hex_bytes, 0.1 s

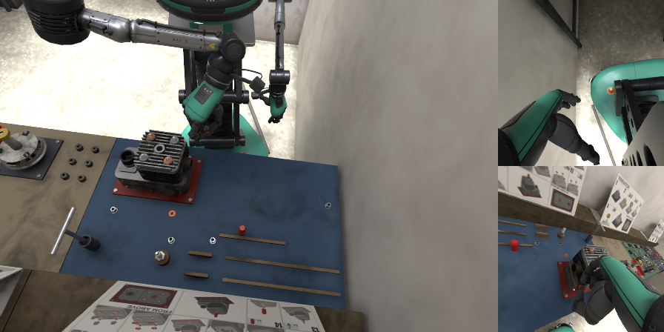R -73 576 411, 3 100 -4, -73 0 -69, 6, tips 17 32 107, 18 61 108, 7 45 64, -10 41 57, -22 42 52. L 126 887 774, -30 76 58, -47 -65 60, 96, tips 15 12 123, 21 -106 124, 4 -106 125, -13 -107 122, -28 -104 102. Base. Camera 1522, 5 87 48, 100 -6 0

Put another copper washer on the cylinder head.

7B78E177E8117FD76CFFF800800800800800800800800800800800800800800800800800800800800800000800800800800800800800800800800800800800800800800800800
